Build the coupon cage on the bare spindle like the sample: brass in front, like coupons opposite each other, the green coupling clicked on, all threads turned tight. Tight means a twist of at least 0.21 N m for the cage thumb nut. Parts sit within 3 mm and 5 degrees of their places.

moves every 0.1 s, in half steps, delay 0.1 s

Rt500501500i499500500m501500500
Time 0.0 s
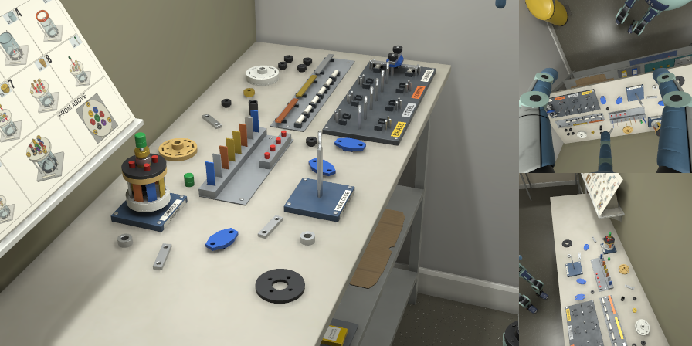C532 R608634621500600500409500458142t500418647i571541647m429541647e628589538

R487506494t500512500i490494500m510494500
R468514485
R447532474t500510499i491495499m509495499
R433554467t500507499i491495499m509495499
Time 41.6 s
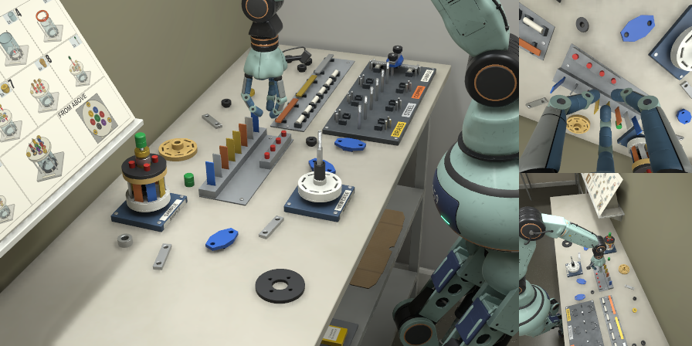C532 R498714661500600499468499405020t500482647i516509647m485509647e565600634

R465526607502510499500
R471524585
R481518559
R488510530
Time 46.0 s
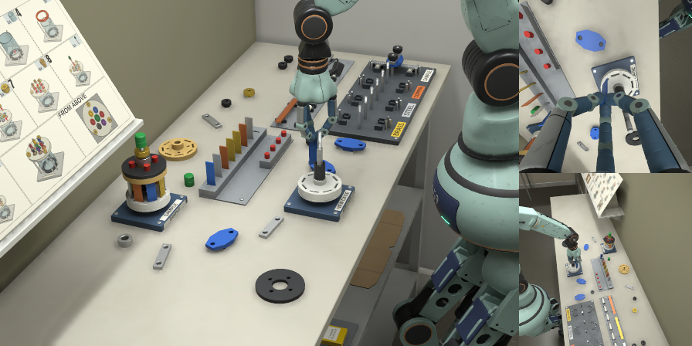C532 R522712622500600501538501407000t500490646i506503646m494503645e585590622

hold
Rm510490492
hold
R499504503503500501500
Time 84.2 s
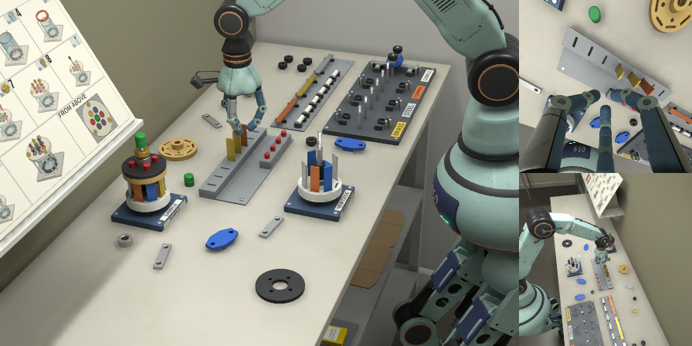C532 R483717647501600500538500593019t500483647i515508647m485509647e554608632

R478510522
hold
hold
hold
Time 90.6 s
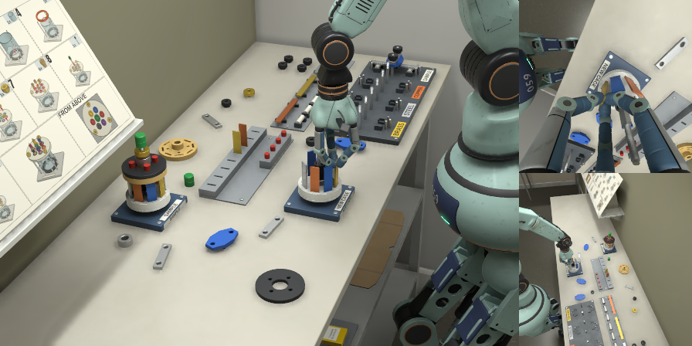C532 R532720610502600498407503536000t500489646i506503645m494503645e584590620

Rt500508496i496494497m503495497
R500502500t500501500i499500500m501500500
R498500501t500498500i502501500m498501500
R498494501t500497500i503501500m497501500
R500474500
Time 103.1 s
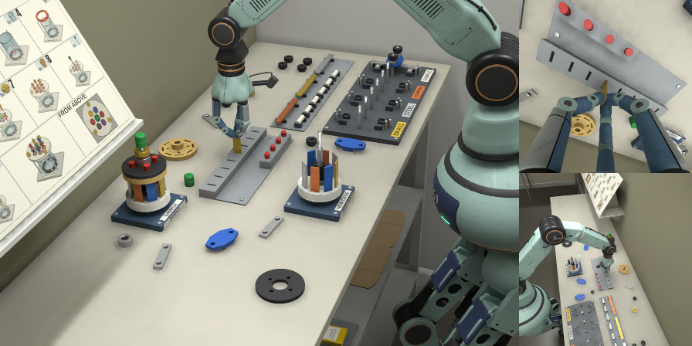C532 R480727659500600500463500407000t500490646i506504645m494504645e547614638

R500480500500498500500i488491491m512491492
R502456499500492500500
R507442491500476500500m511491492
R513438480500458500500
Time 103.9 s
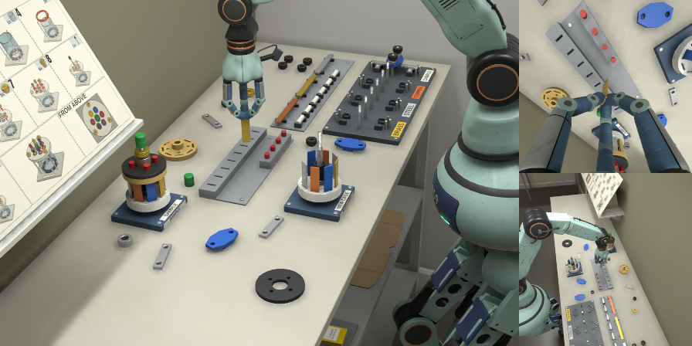C532 R488710648500600500511500401000t500490646i505504645m494504645e559604632

R559480422499432498500
R562486424499432498500
R565494425499430498500
R565502427499432498500
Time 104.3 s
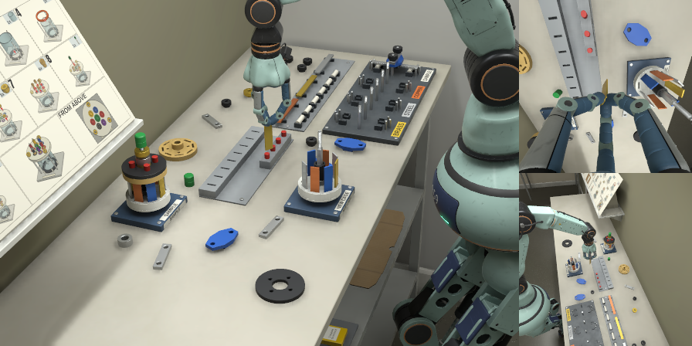C532 R501706631499600501559501419000t500490646i505504645m494504645e571595625

R565512435499434498500
R560522446497440499500
R548526464497454499500
R533524480500468500500
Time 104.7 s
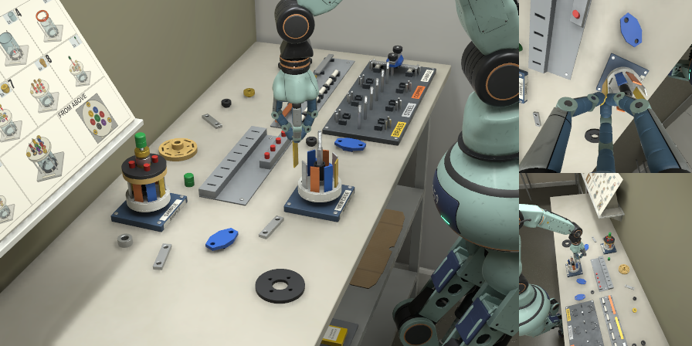C532 R514709618500600500589500455000t500490646i505504645m494504645e580591621

R518516491500482500500
hold
hold
hold
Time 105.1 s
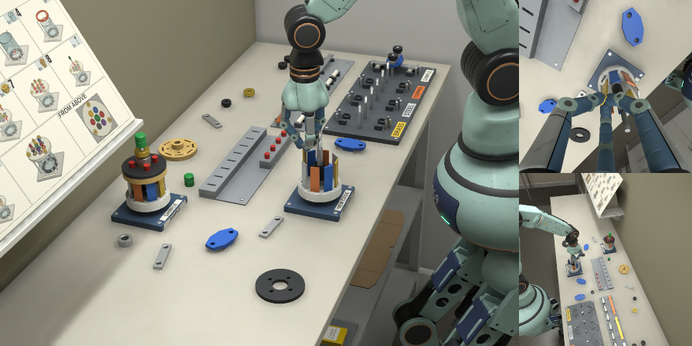C532 R518712616500600500594500465000t500490646i505504645m494504645e582591620

R498502501500500500500
R498506501501500504500
R497508499502500506500
R497508499
R498510501501500502500
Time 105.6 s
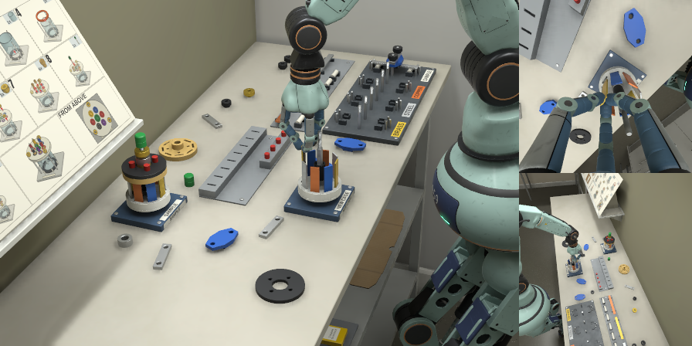C532 R517713616498600501594503465000t500490646i505504645m494504645e581591620

R498510501
R500510500
R500510500
R500510500
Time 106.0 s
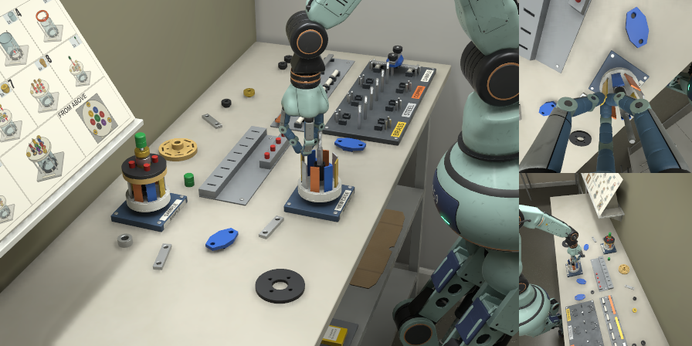C532 R517715616497600501594503465000t500490646i505504645m494504645e580592620

R500510500
R501510502
R503510501
R503510501
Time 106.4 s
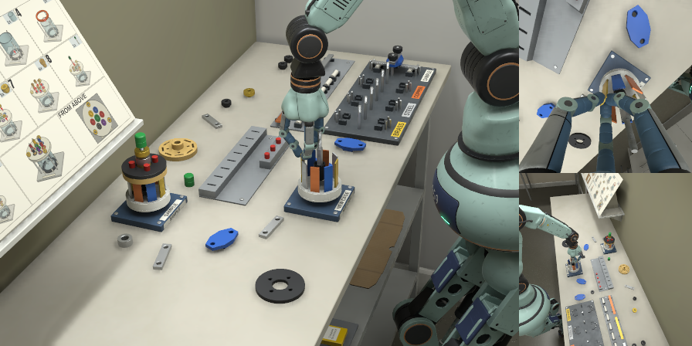C532 R517718616497600501594503465000t500490646i505504645m494504645e578592620

R500510500
R500508500
hold
hold
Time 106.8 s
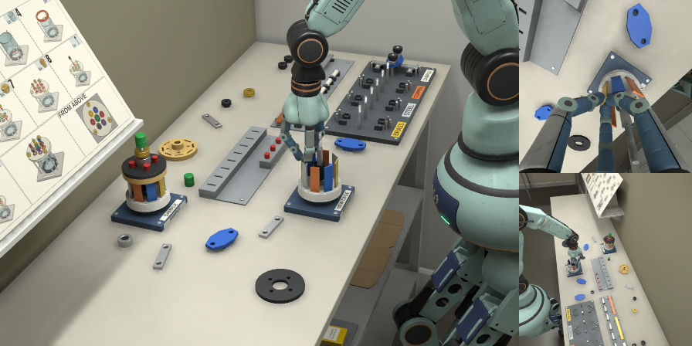C532 R517720616497600501594503465000t500490646i505504645m494504645e577593620

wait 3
R500502500t500507497i492495495m508495495
Rt500501500i499499500m501499500
Rt500498500i502501500m498501500
R502496499t500497500i503502500m497502500
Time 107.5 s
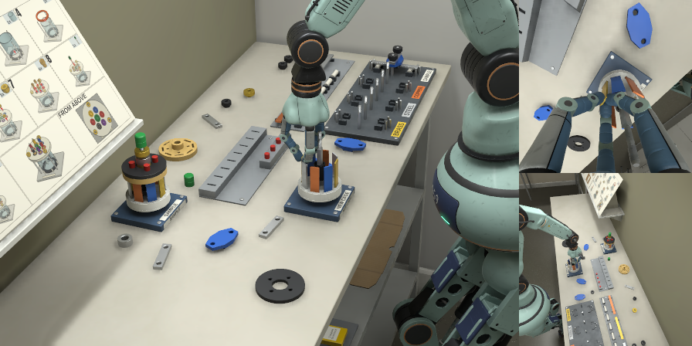C532 R517720616497600501594504465001t500489647i506504646m493505646e577593620

R502478499
R497458499
R484438493499500498500i503501500m498501500
R467428483499500496500m498501501
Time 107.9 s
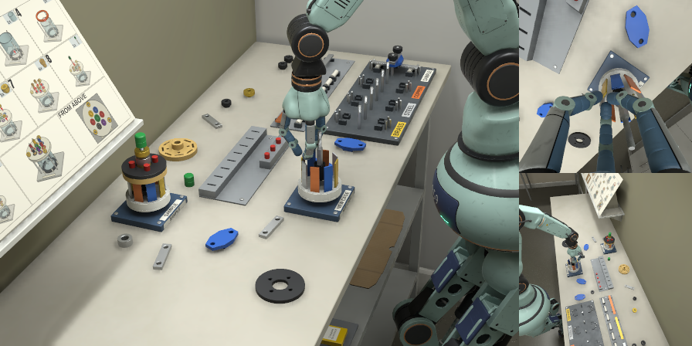C532 R517715616497600501594504465007t500487647i509506646m491506646e580592620

R452444465498498494500t500499500i503501501m498501501
R444472451m498500501
R455496451499500498500
R474508461i501500500
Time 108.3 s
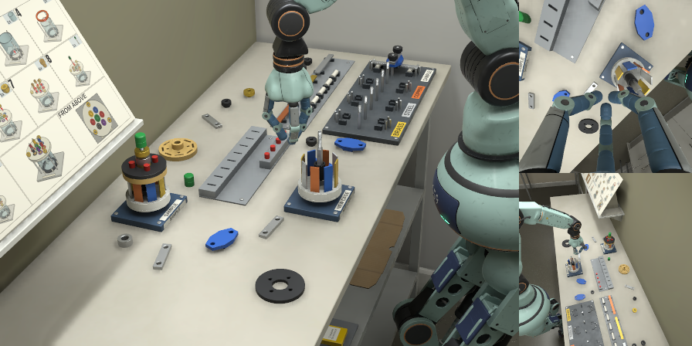C532 R508704609500600500594501466011t500486647i511507646m489507646e579592619

R489508478
hold
hold
hold
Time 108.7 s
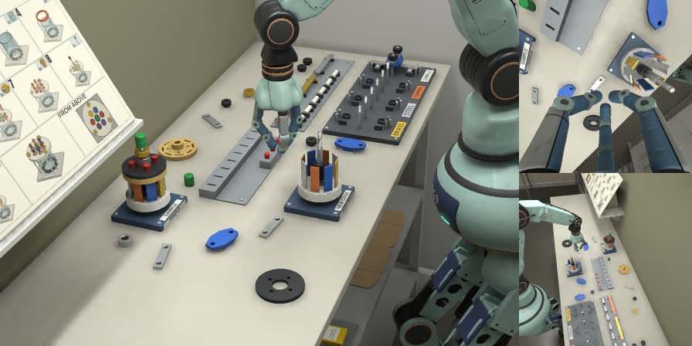C532 R504705604500600500594500466012t500486647i512507646m488507647e575594617

hold
hold
hold
hold
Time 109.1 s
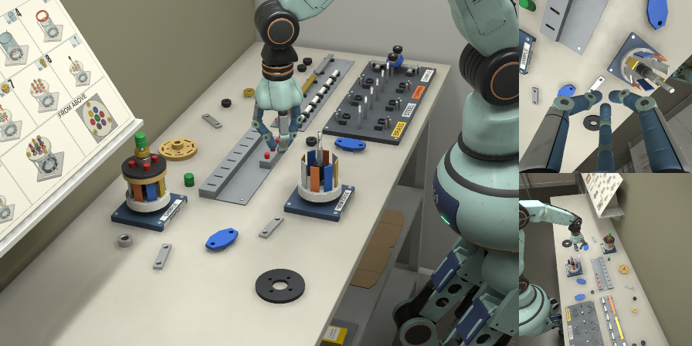C532 R504705604500600500594500466012t500486647i512507646m488507647e575594617

hold
R483500516500502500500t500489500i509505500m490506500
R462504535500504500500t500486500i512507500m488507500
R442512553500508500500t500489500
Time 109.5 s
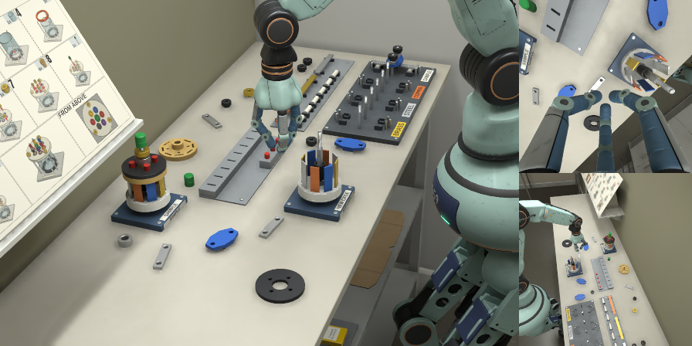C532 R503705605500600500594500465016t500483647i514508646m486508647e574594617

R428518568500510500500
R418524576500512500500
R416526576500512500500
R416528576501512502500
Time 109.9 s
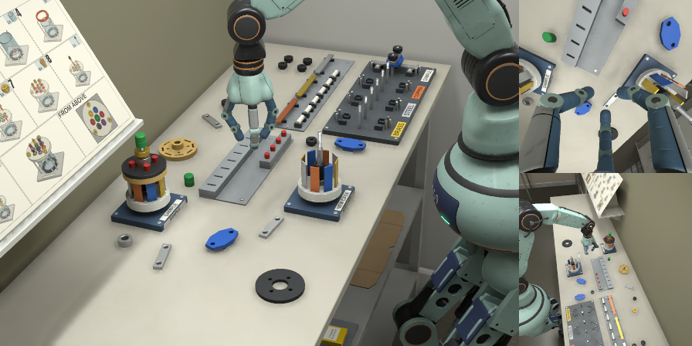C532 R488708619500600500591499459039t500472647i524514646m476514647e562601621

R418530576501512502500
R417530578501512502500
R417530578501512502500
R416532576501512502500
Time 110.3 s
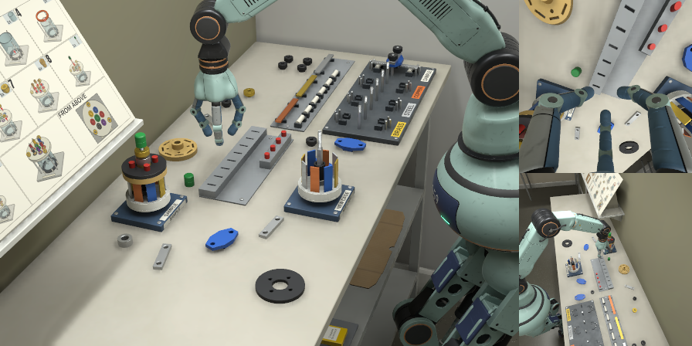C532 R470714636501600499587499451039t500472647i524514646m476514647e547613628

R418532576503510501500
R421534572503510501500
R427532566501510502500
R442526553
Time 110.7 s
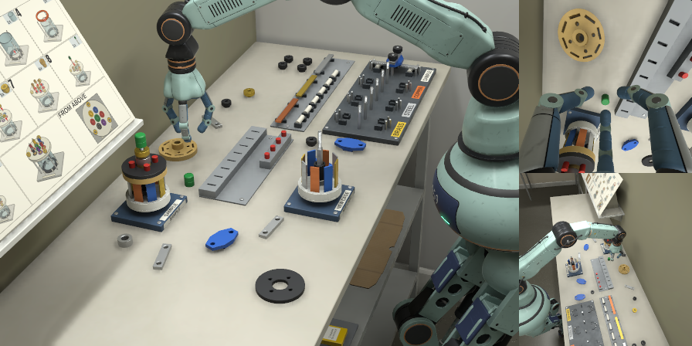C532 R453721652501600500583499444039t500472647i524514646m476514647e533633636

R458520540501502502500
R480510519
hold
hold
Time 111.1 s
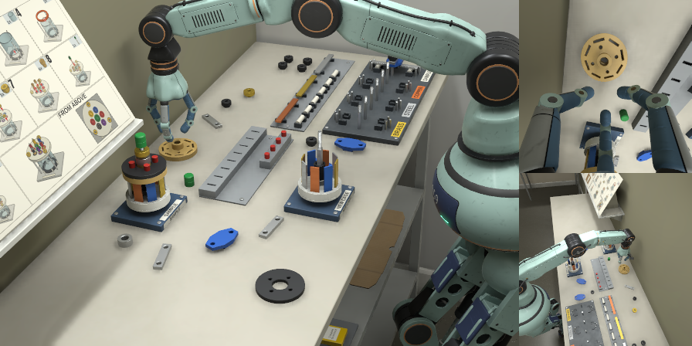C532 R443726661500600500581499442039t500472647i524514646m476514647e527650642

hold
R500506515
R501510530
R503514540
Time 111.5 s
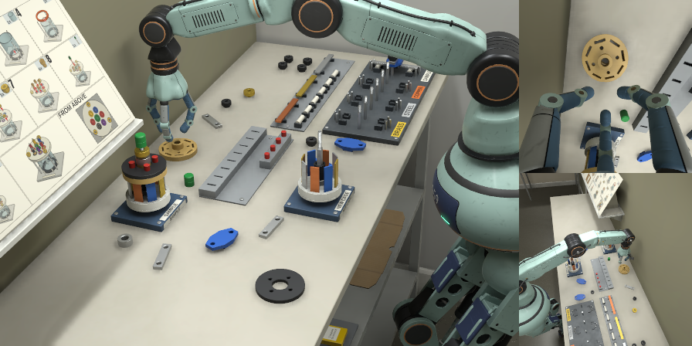C532 R443726662500600500581500442039t500472647i524514646m476514647e527650642

R504516542
R504524537
R502530532
R500536517
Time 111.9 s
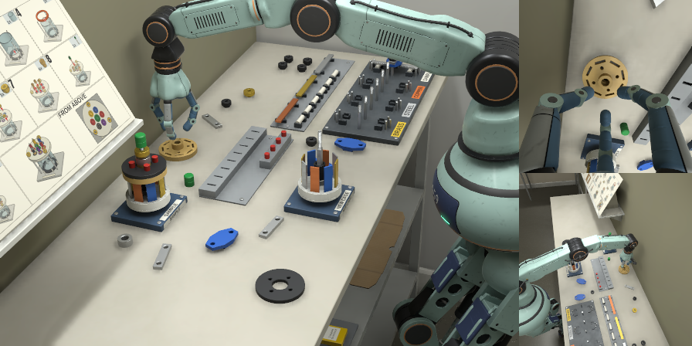C532 R444730671500600500581500442039t500472647i524514646m476514647e526654647

R500542506
R500536500
R501526497t500505500i496498500m504497500
R499514498
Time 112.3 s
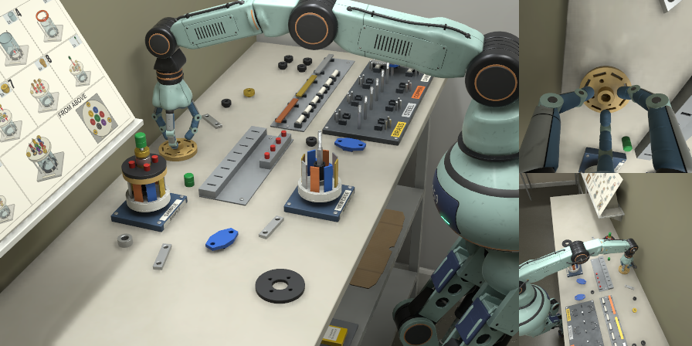C532 R444738673500600500581500442039t500472647i524514646m476514647e526659648

R500506500t500505500i496498500m504498500
Rt500505500i496497500m505498500
Rt500505500i496497500m505498500
Rt500505500i496497500m505497500
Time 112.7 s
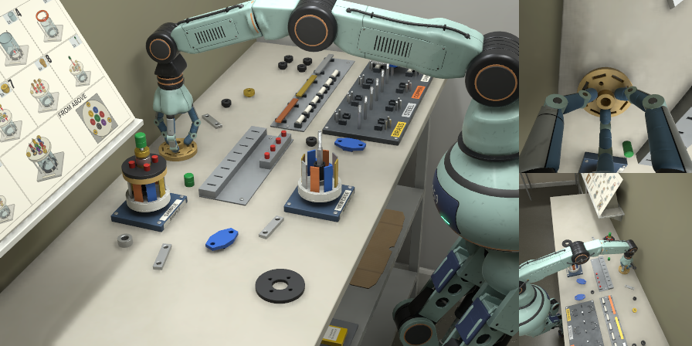C532 R444740673500600500581500442028t500478647i520512647m481511647e525659648

Rt500501499i499499499m502499499
Rt500509496i489494494m511493494
Rt500517491i479488487m521488487
R500496500t500522488i474485483m526485482
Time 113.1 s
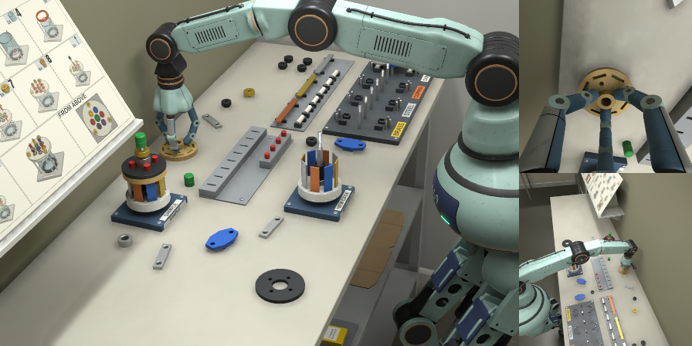C532 R444740673500600500581500442024t500480647i518510646m483510647e525659648

R500472500500508500500t500520489m525485483
R501444497500518500500
R518420486500526500500m524486484
R539410474500532500500
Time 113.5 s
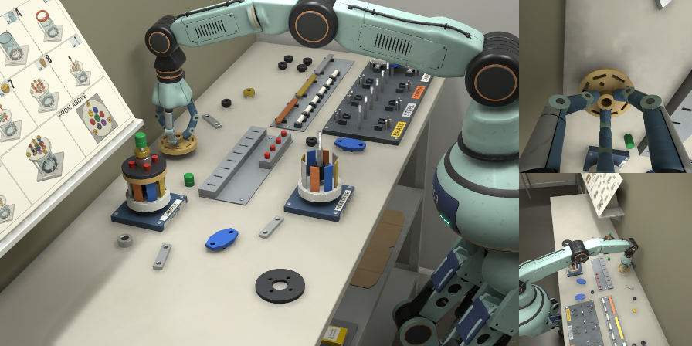C532 R444734673500600500577500436021t500482646i518510646m484509646e526656648

R561412458500538500500
R577428445500540500500
R589438437499540498500
R593444435499538498500
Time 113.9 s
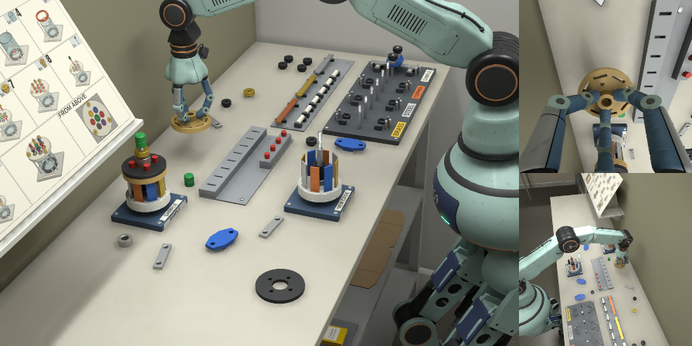C532 R456716664499600500557501418021t500482646i518510646m484509646e537628641

R594448434499538498500
R595452432499540498500
R595458432499540498500m525488484
R595460432499540498500
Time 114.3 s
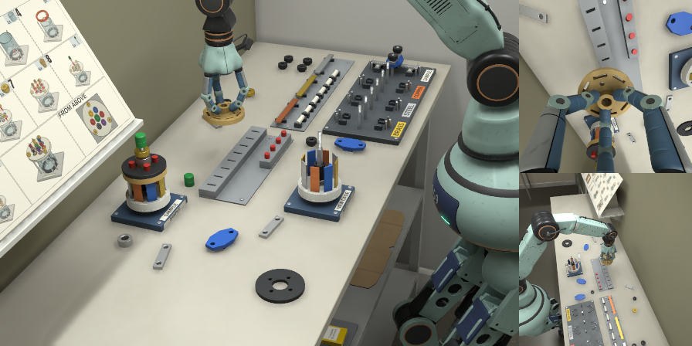C532 R477705650499600500530501405021t500482646i518510646m484509646e555607632

R595462432499540498500
R597464429499540498500
R596470427499538496500
R595474425499538496500
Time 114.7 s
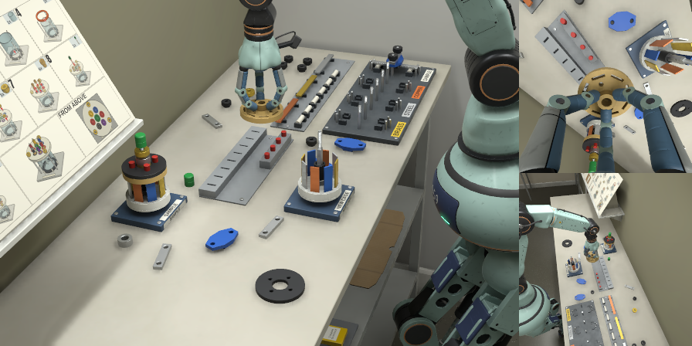C532 R498697635498600501501501400021t500482646i518510646m485510646e575594625

R593480426499538498500i473487483m522484485
R587486431499536498500
R569498442497528499500
R546506458497520499500
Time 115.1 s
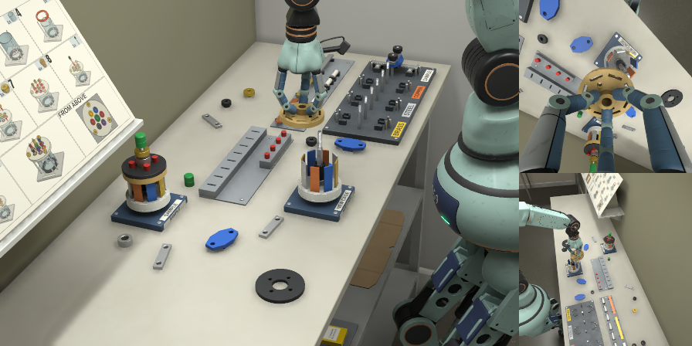C532 R519693619499600501472501404021t500482646i518509646m486511645e594587622

R523506476
hold
R499500498499500498500i472488483m522484485
hold
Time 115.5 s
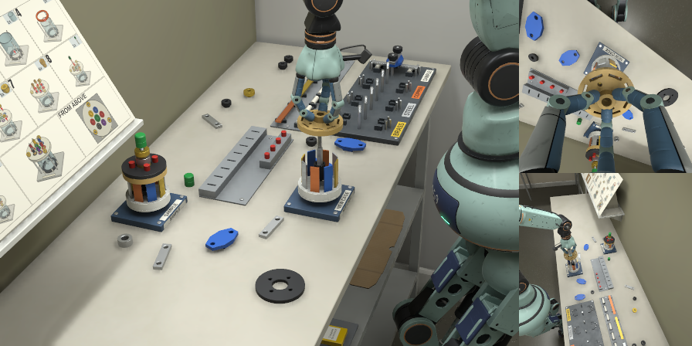C532 R525694613499600500464500407021t500482646i518509646m486511645e599586622

hold
R498500501499508498500
R499502503499516498500
R499502503499518498500
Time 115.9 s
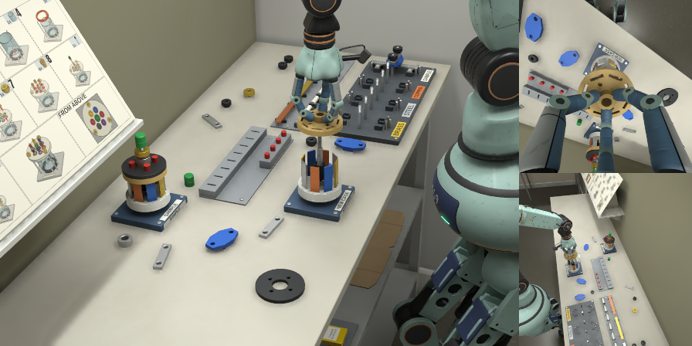C532 R525694613500600500462500408021t500482646i518510646m485510646e598586622

R499506503499516498500
R498518501499510498500
R500532500t501519490m522483484
R500540500
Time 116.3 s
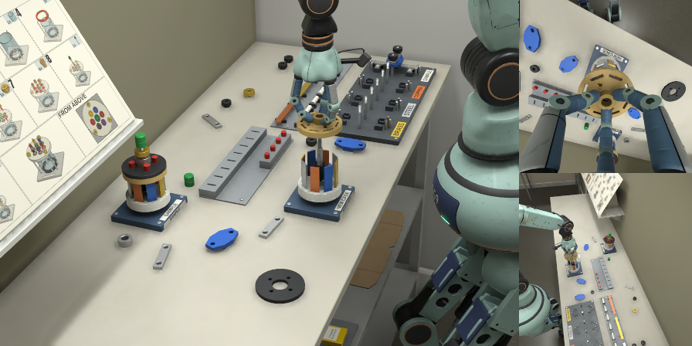C532 R525696614502600499451500413021t500482646i518510646m485510646e596587621

R500544500
R500542500
R500536500
R500522500
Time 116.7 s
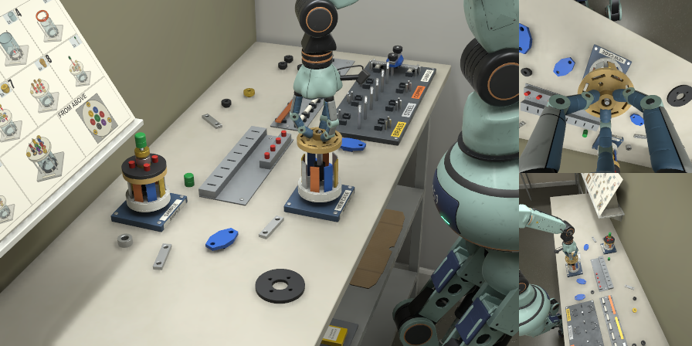C532 R524705614502600499451500413021t500482646i517511646m484509646e590588621

Rt501519490m525488485
Rt501519490i475485484
hold
Rt501519490i476484484
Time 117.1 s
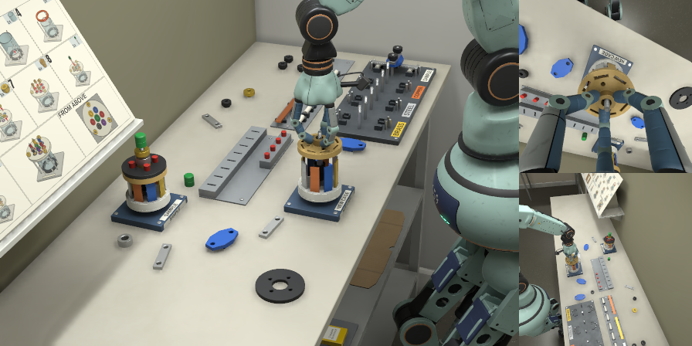C532 R525708614502600499451500413021t500482646i516512645m484508646e589589621

R500510500
R500518500500498500500
R499526498
R497520499500498500500
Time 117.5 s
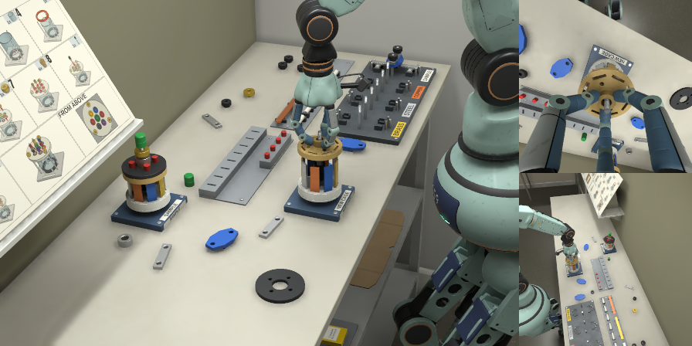C532 R525710614502600499452500412021t500482646i517511645m484509646e587589621

R500508500
hold
Rt501519490i475484484m524487485
R498500501
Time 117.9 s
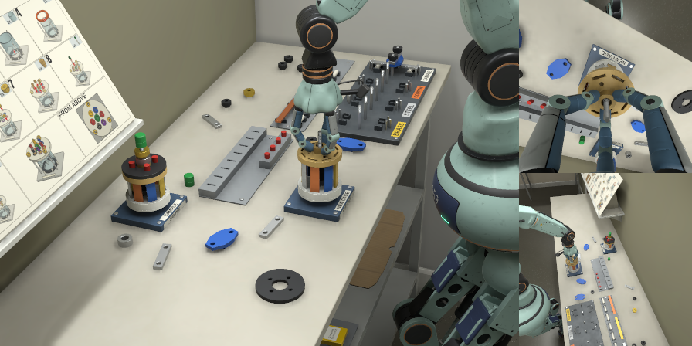C532 R525712614502600499453500412021t500482646i517511645m484509646e586590620

hold
R500504500
R500508500
R500510500500502500500
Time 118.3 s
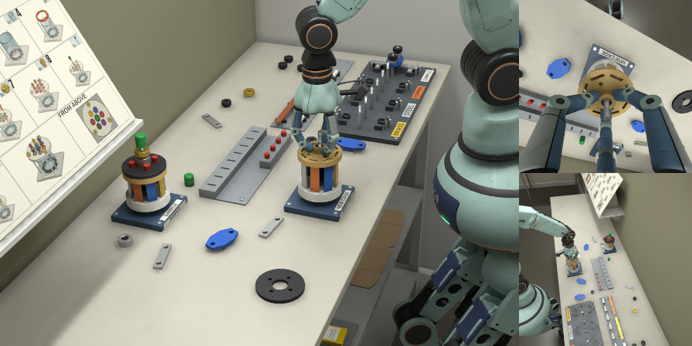C532 R525713614502600499453500412021t500482646i518510646m485510646e585590620

R500510500
R500510500
R500508500
R500508500500502500500
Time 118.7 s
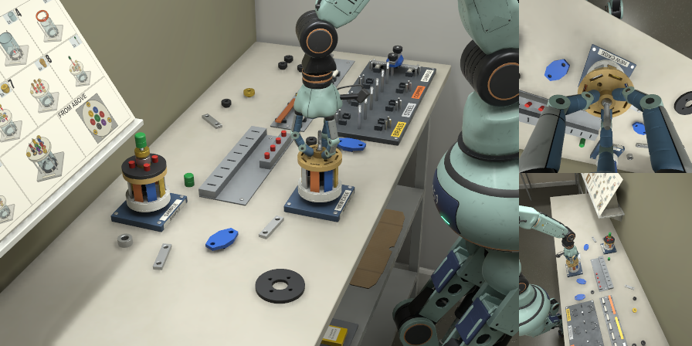C532 R525715614502600499452500412021t500482646i518509646m485510646e583590620

R500508500
R498506501t501519490i473487483m523485485
hold
R500500500
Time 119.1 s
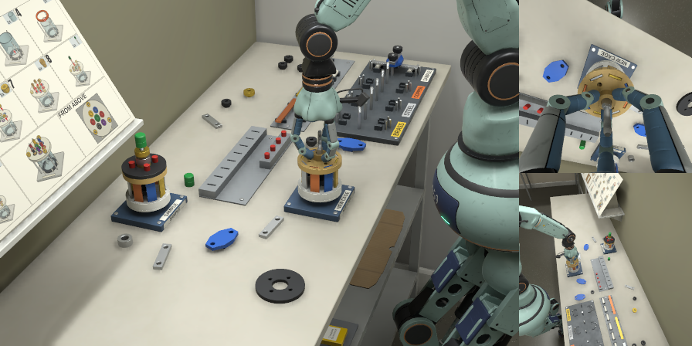C532 R524717614502600499451500413021t500482646i518509646m486510646e582591620

hold
Rt501515493i479490488m517488489
Rt500505498i492496497m506496497
Rt500499500i501500500m499500500
R500498500t500497500i502501500m498502500
